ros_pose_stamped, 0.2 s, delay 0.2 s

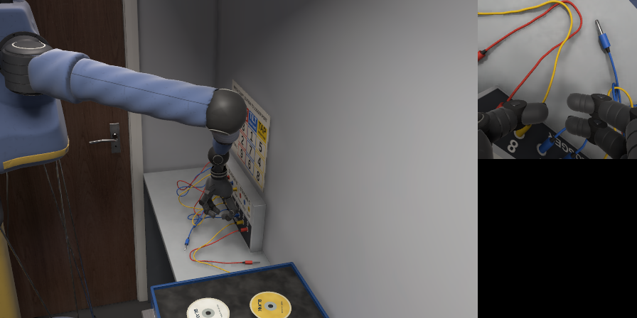R 664 -293 110, 5 -1 -100, -46 89 -4, 20, tips 0 -22 158, 15 20 160, -15 21 160. Base. Camera -65 -1661 1144, 45 77 -45, 88 -48 6
pose: {position: {x: 0.6637, y: -0.2925, z: 0.1100}, orientation: {x: -0.236, y: 0.971, z: -0.013, w: 0.023}}
gripper: {position: 0.0201}
thumb: {thumb_x: 0.0000, thumb_y: -0.0222, thumb_z: 0.1582}
index: {index_x: 0.0152, index_y: 0.0203, index_z: 0.1601}
middle: {middle_x: -0.0152, middle_y: 0.0206, middle_z: 0.1605}
base: {forward: 0.0000, left: 0.0000, turn_left: 0.000}

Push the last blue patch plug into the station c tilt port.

pose: {position: {x: 0.6461, y: -0.2878, z: 0.1035}, orientation: {x: -0.531, y: 0.847, z: -0.001, w: 0.024}}
gripper: {position: 0.0200}
thumb: {thumb_x: 0.0000, thumb_y: -0.0221, thumb_z: 0.1582}
index: {index_x: 0.0152, index_y: 0.0204, index_z: 0.1601}
middle: {middle_x: -0.0152, middle_y: 0.0204, middle_z: 0.1604}
base: {forward: 0.0000, left: -0.0001, turn_left: 0.000}
